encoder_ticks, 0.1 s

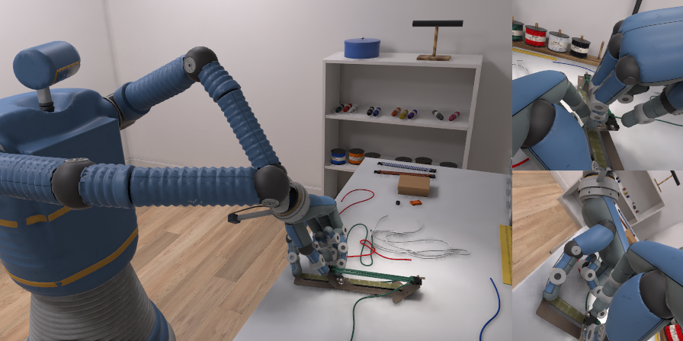R joints 96 8 78 33 -42 -60 -88, 932 -19 79, 37 7 -93, -8 100 5, 12, tips 26 48 198, 29 102 200, 11 70 119, -18 64 107. L joints 120 -3 10 83 -38 25 76, 903 8 27, 22 -70 -68, -97 -24 -7, 50, tips 30 -24 198, 28 -128 200, 11 -72 102, -19 -69 90. Torso joints 59. Camera 1230 -939 729, -43 82 -39, 89 44 -4
3145,2138,2933,2420,1574,1371,1049,12,26,48,198,29,102,200,11,70,119,-18,64,107,3417,2012,2157,2996,1618,2330,2911,50,30,-24,198,28,-128,200,11,-72,102,-19,-69,90,59

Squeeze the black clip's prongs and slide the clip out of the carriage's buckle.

3144,2134,2927,2419,1569,1373,1054,12,26,48,198,28,102,200,11,70,120,-18,64,107,3412,2012,2158,2992,1613,2325,2911,35,26,-33,197,28,-117,199,11,-72,101,-19,-69,90,59
